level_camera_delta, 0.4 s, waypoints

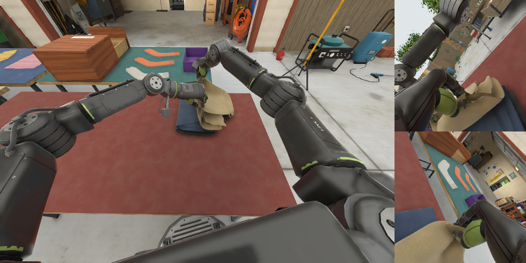R 14 362 674, 0 97 23, -57 -19 80, 3, tips 17 30 124, 21 49 125, 4 48 126, -13 47 122, -28 49 109. L 19 366 460, 34 86 38, -92 39 -5, 4, tips 14 -30 124, 22 -49 125, 5 -49 127, -13 -48 122, -28 -49 109. Base. Head -14 50. Camera 1308, 0 77 64, 100 0 0

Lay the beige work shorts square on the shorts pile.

R451554501500500500497t504543478i497474486m501487492r500500500l500501500 L450552500500500500496t503478493i498513494m500508495r500500500l500500500 B500500500
